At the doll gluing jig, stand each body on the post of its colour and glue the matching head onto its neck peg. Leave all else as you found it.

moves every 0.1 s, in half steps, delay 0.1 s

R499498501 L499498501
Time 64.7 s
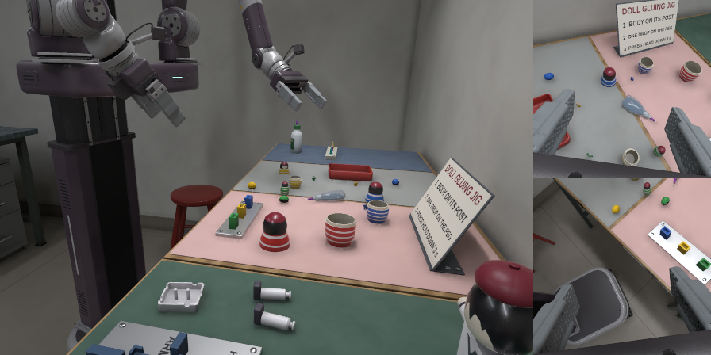C518 R448528436542579546569506427094e413416423 L531528493555556438426499433094e472432534

L500496500501502499500
L505488491507514490500
L514472478516532474500e508492500
Re500500500 L522458469527550457500e518484498
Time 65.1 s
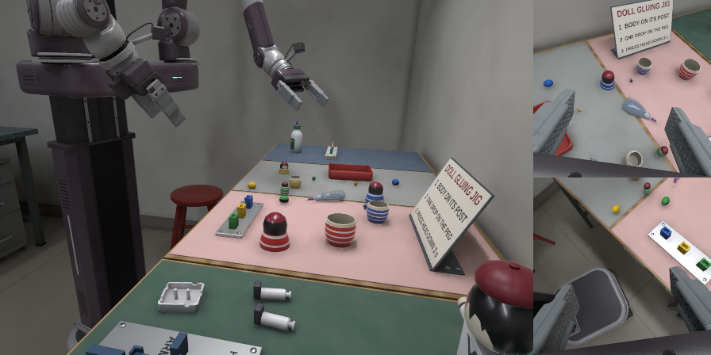C518 R448528436542579546569506427094e413416423 L533526491554555436421506439094e472432534

Re497500503 L529448462538568443500e527478497
L533442460545584425500
L535438464552596412500
L534440474557604403500
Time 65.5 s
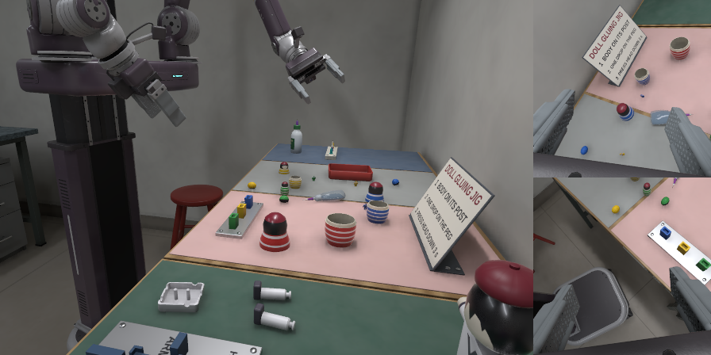C518 R449528436542579546569506427094e413416424 L540515483540553425419558497094e476428534

L535446488561610396500
L539456505561612393500
L541466520561608396500
L543472533560602403500
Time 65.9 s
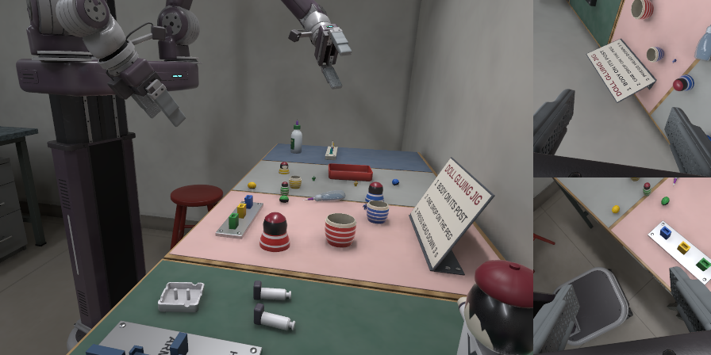C518 R448528436542579546568506427094e413416424 L549504481521563426511574566094e480427534

L545476540556594416500
L543480541551580431500
L538482539542564447500
L527486532532546461500
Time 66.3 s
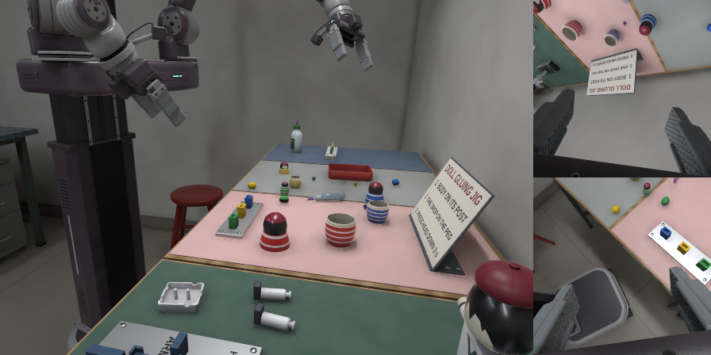C518 R449528436542579546568506427094e413416424 L559499490518579442585518550094e484428534

L514492520520526478500
L505494507
L499498501501500499500
hold
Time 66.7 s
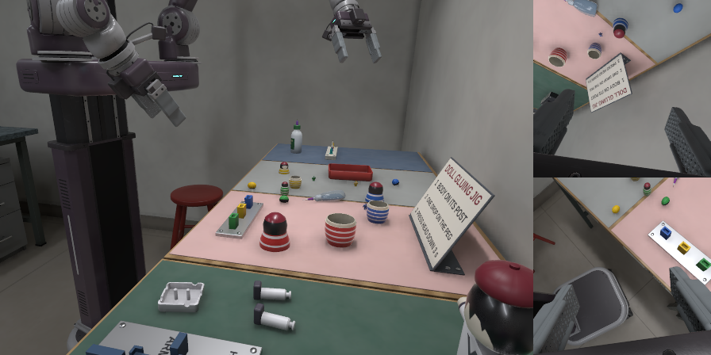C518 R449528436542579546568506427094e413416424 L562498493520583448593500536094e486428534

L497498500
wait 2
L496498502
L494496500
hold
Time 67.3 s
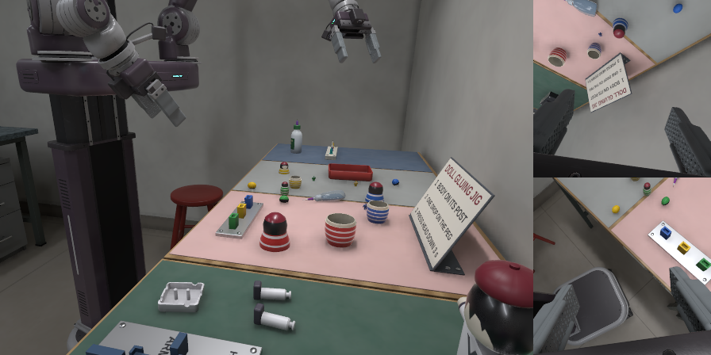C518 R449528436542579546568506427094e413416424 L562498493520583448593500536094e485428534

hold
hold
R501494493496496499463
R506486484490490496500
R510480477487486494500
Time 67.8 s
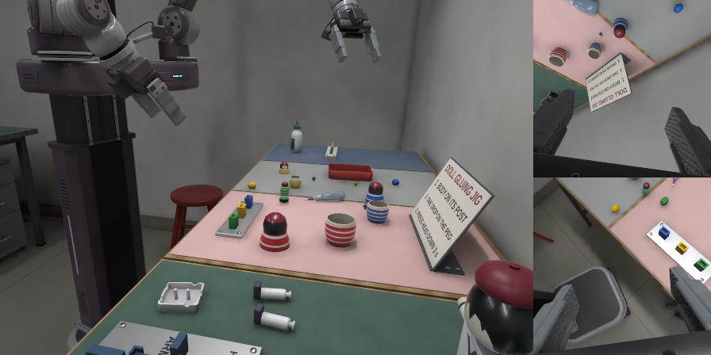C518 R449527435541580545570504429094e413415424 L562497493520583448593500536094e485427534

R514478472484482494500
R515476465478478494500
R518474459477476493500
R517472457475476491500
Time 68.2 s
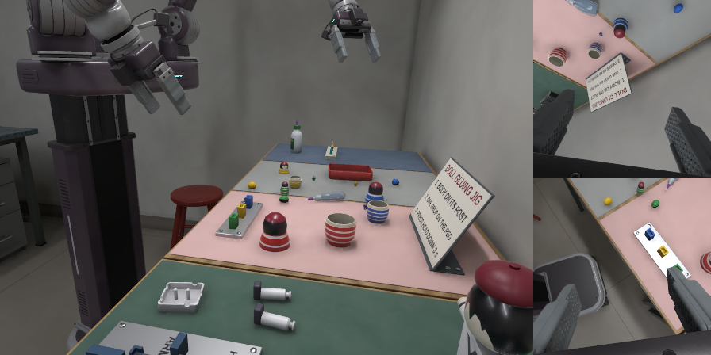C518 R452522428539584539580491441074e412412427 L562497493520583448593500536094e485427534

R516472455474476493500
R513472453474474496500
R514472451474474496500
R513474450476476494500
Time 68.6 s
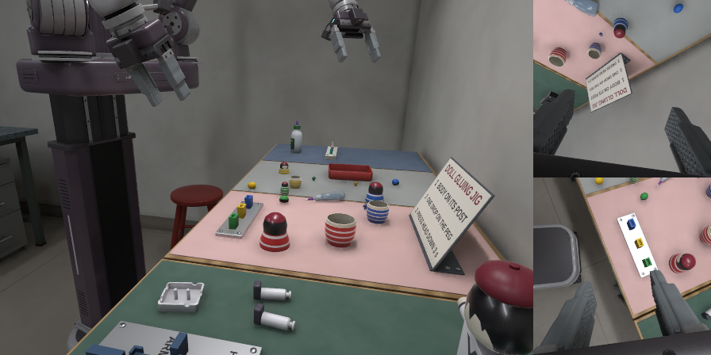C518 R456516417536588530589478460057e411408429 L562497493520583448593500536094e485427534

R510474450474476496500
R508472449474474496500
R507472450474474496500
R506472449473476497500
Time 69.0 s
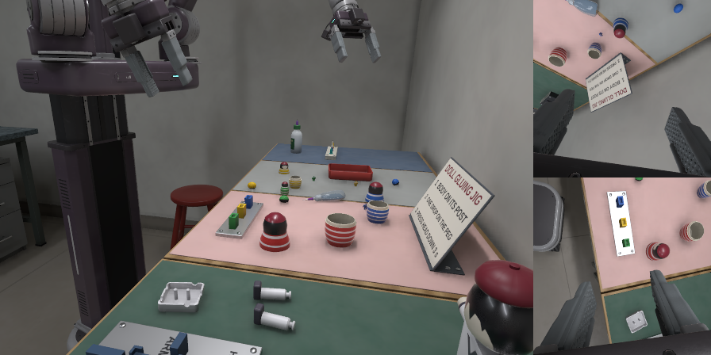C518 R459511406534592520594469484057e410406430 L562497493520583448593500536094e485427534

R505470446473476497500
R503472446474476499500
R501472445474476499500
R500470443473474500500
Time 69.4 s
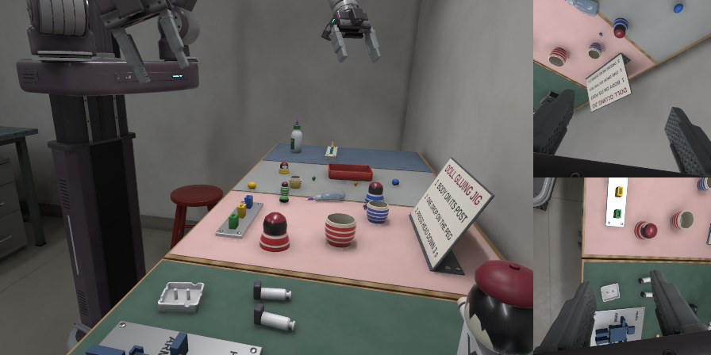C518 R460505394533594507594466508057e409405431 L562497493520583448593500536094e485427534

R498472445473474500500
R497472444473476500500
R495470442473476500500
R493470442472476502500
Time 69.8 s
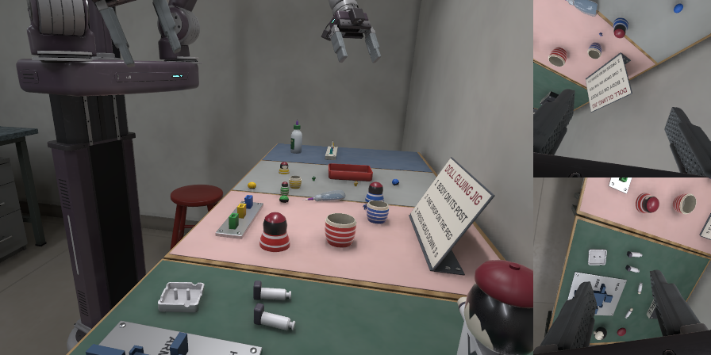C518 R460498379533594493589471536057e408405429 L562497493520583448593500536094e485427534

R490472443473476503500
R490470443473476503500
R488470441473474503500
R485470441475476504500
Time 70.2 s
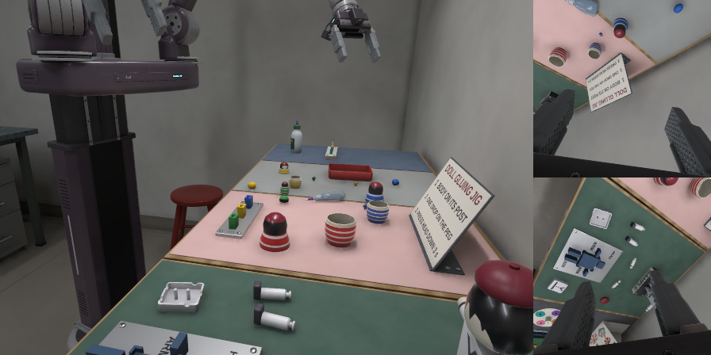C518 R458493368534593483581481555057e407404428 L562497493520583448593500536094e485427534

R484470443475476504500
R486474450476478503500
R486478458480482504500
R488484468486488504500
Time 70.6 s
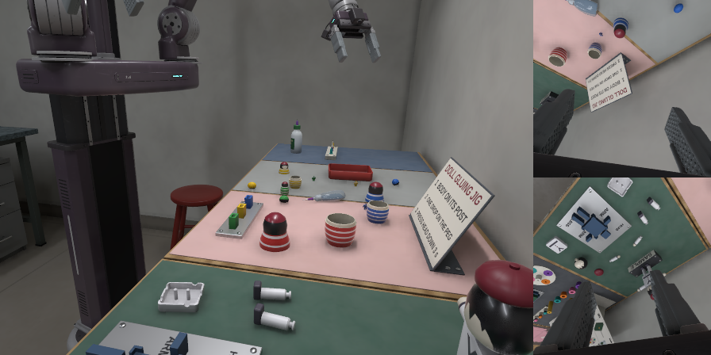C518 R455487355535590473570494571057e405405426 L562497493520583448593500536094e485427534

R492488479490492502500
R495492490493496502500
hold
L497498503
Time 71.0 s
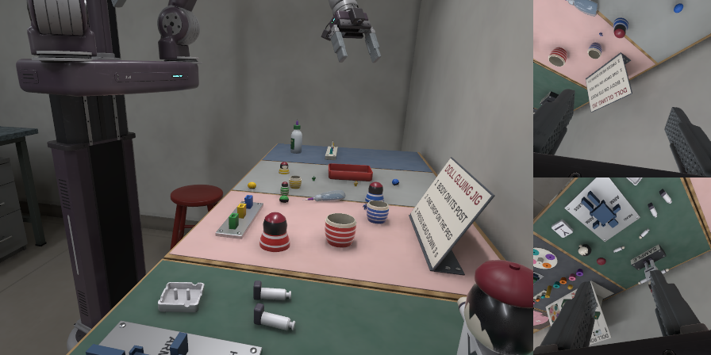C518 R454485351535588469566500575057e405405425 L562497493520583448593500536094e485427534

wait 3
R497498503
R497496503
hold
hold
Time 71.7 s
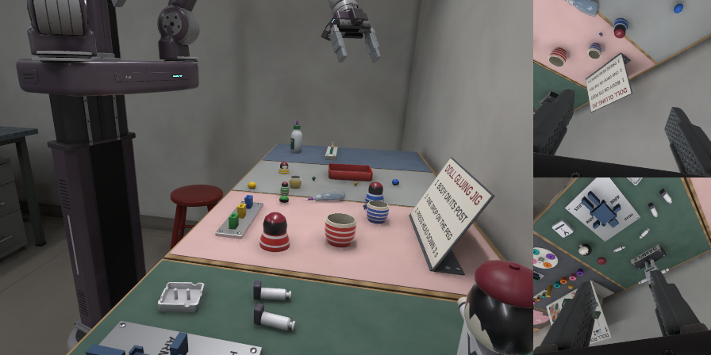C518 R454485351535588469566500575057e404405425 L562497493520583448593500536094e485427534

hold
R497500503 L499500501
R497506503e501508499 L499506501e503510500
R497516500e500518497 L499516501e503520500
R497524500e500528497 L497524500e503528500
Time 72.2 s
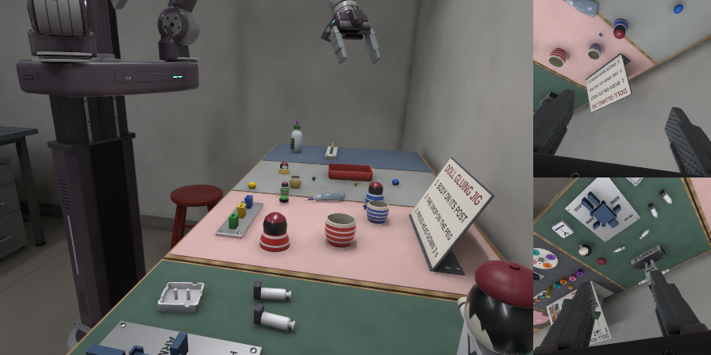C518 R454486352535588469566500575057e404406425 L562499493520583448593500536094e485428534

R499530501e500534500 L497532500e501534501
R499538501e501540499 L499538501e503540500
R499546501e501542496 L497544503e503544500
R499548501e501542496 L497546503e503544500
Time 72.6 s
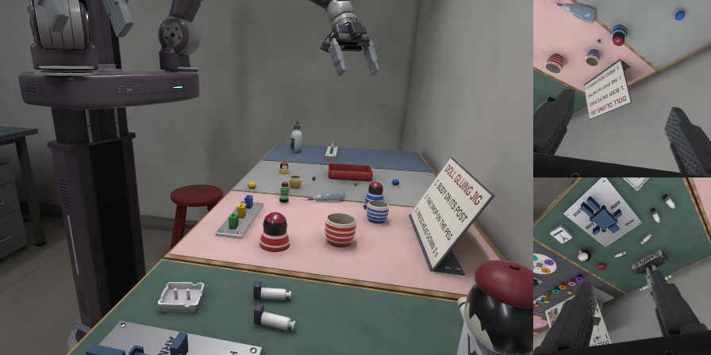C518 R454494351535588469566500575057e405413425 L562507493520583448593500536094e485435534

R497540503e501540499 L499542501e503542500
R497536503e500540500 L499538501e503540500
R499536501e501540499 L497536500e503540500
R499534501e501540499 L497534500e500540500
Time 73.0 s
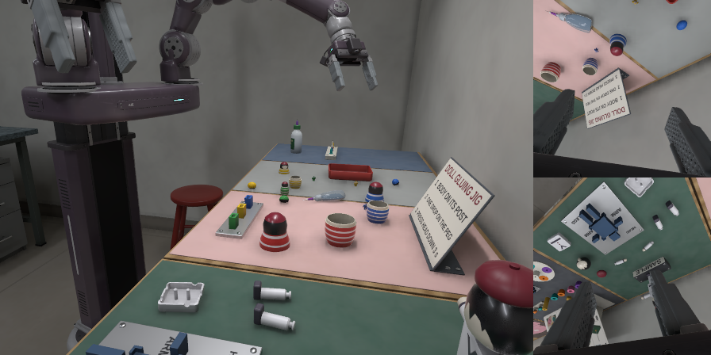C518 R454504352535588469566500575057e405422425 L562517493520583448593500536094e486444534

R499536501e501540499 L499536501e503540500
R497536500e501540499 L499536501e503540500
R499538501e500540497 L499538501e503542500
R499538501e501540499 L499538501e501540501
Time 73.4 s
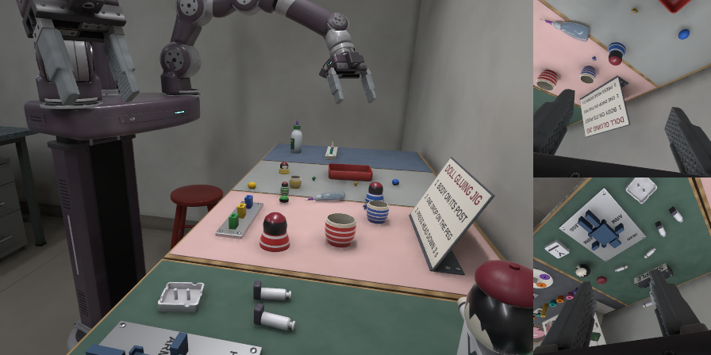C518 R454513351535588469566500575057e405431425 L562525493520583448593500536094e486453534

R497536503e500540500 L499536501e501540501
R497538503e500540500 L497538500e501542501
R499538501e500540497 L496538502e500540500
R497536500e500540497 L499536501e503538500
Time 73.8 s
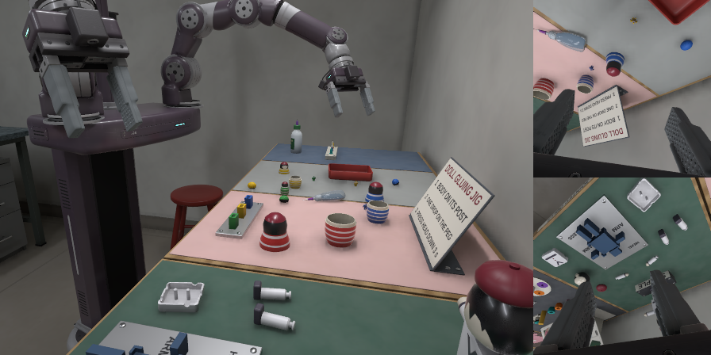C518 R454522352535588469566500575057e405439425 L562534493520583448593500536094e486462534

R497534500e501540499 L499534501e503540500
R499538501e501540499 L499538501e503542500
R499538501e501540499 L499536501e503540500
R499538501e501540499 L499538501e503540500
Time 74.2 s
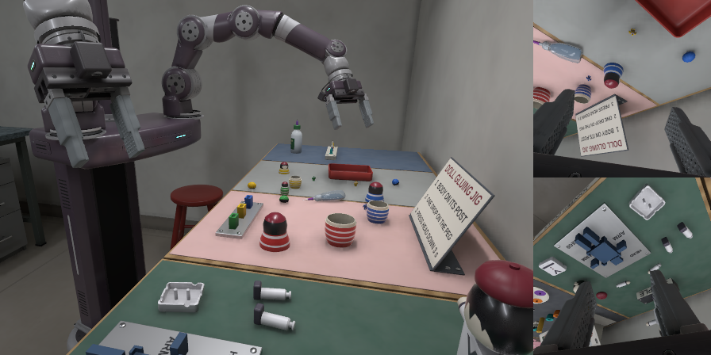C518 R454530352535588469566500575057e405448425 L562543493520583448593500536094e486471534

R499536501e501540499 L497538500e501540501
R499536501e501540499 L497536500e501540501
R499536501e500540500 L499534501e501540501
R499536501e500540500 L499536501e501540501
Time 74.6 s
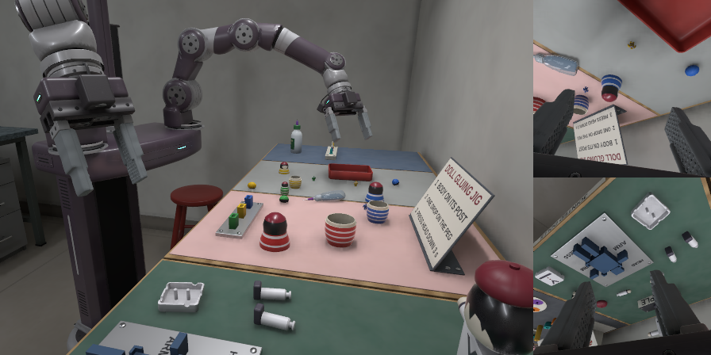C518 R454539351535588469566500575057e405457425 L562551493520583448593500536094e486479533

R499538501e501540499 L499540501e503542500
R499538501e500540497 L499538501e503540500
R499536501e500538500 L499536501e501540501
R497532500e500538500 L499534501e500538500
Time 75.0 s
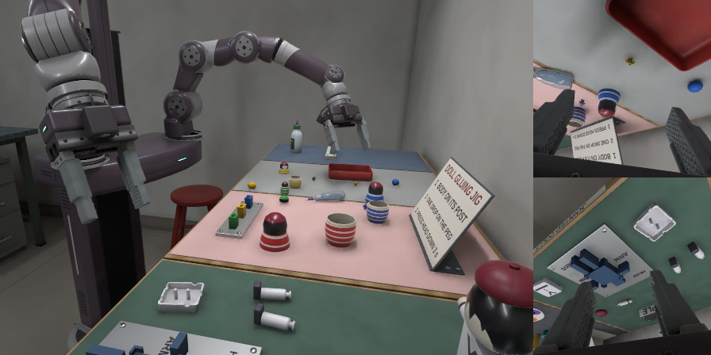C518 R454548352535588469566500575057e405466425 L562560493520583448593500536094e486488534

R497528500e499536501 L499528501e500536500
R499520501e499530501 L497520500e500530500
R499510501e499518501 L497510500e500518500
L499502501
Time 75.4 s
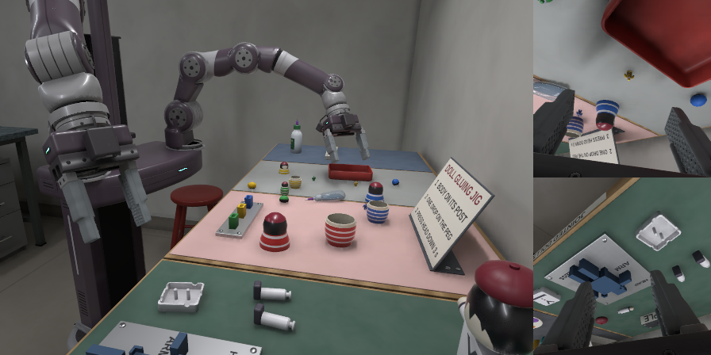C518 R454553351535588469566500575057e404473425 L562566493520583448593500536094e485496534

hold
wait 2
R499500501
L499500501500500500460
L500498506500500500460
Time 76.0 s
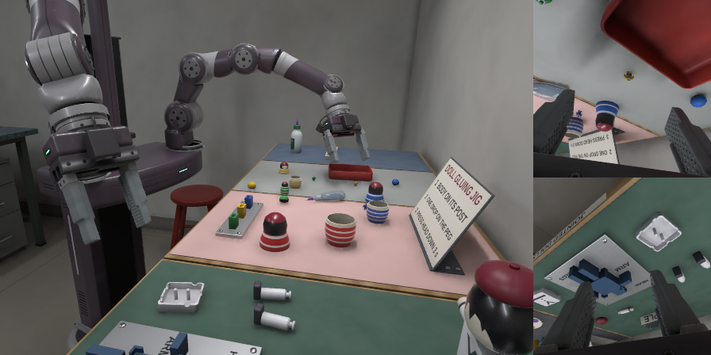C518 R454554351535588469566500575057e404474425 L562566493520583448593500536094e485496534

Re501502499 L503504505499498499460e506496503
L507518498497496500479e511504499
L509532490e517516493
L510536482
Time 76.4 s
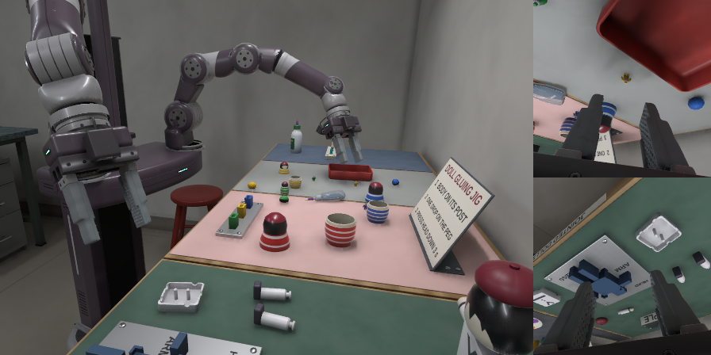C518 R454554352535588469566500575057e404474425 L563568494521583448593500537034e486496534

L507536480
L506532481
L505528486
L502520489
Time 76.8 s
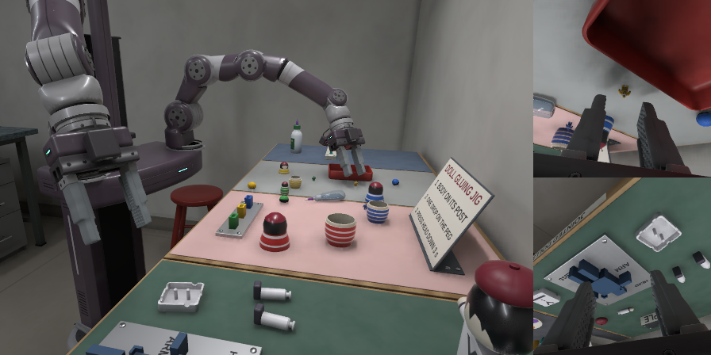C518 R454554351535588469566500575057e404474425 L565576489521583448593501538035e490501531

L502514491
L501510496
L500504497
hold
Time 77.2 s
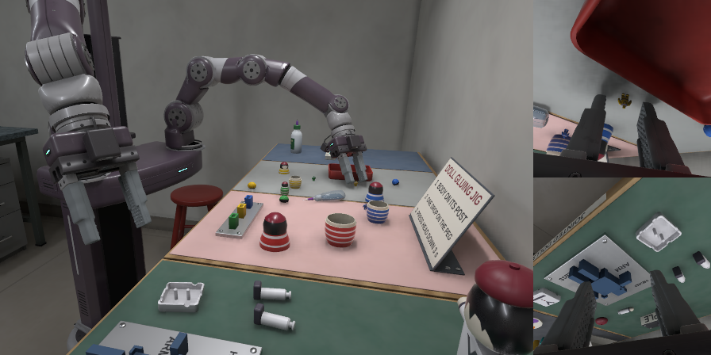C518 R454554351535588469566500575057e404474425 L566580487521583448593501538035e492504530

L499498501
L499498501500500500474
hold
hold
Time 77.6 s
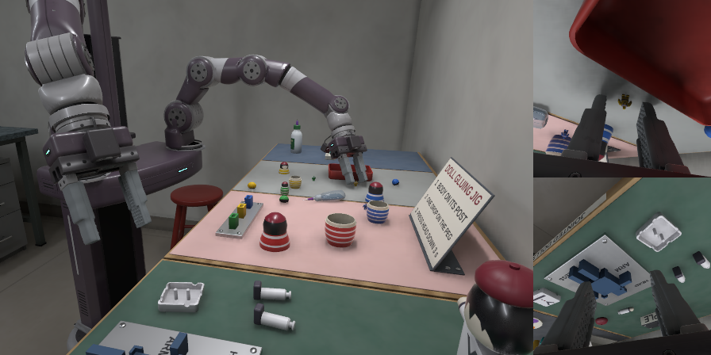C518 R454554351535588469566500575057e404474425 L566580487521583448593501538020e492504530

L499500501
L499496501
L497484500
L494470495500498500500
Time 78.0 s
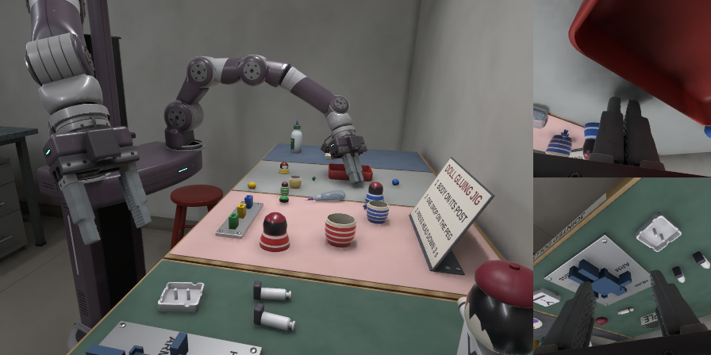C518 R454554351535588469566500575057e404474425 L566580487521583448593501538007e492504530

L488460484500494500500
L479454470500490500500
L466454451500484500500
L457456437500480500500
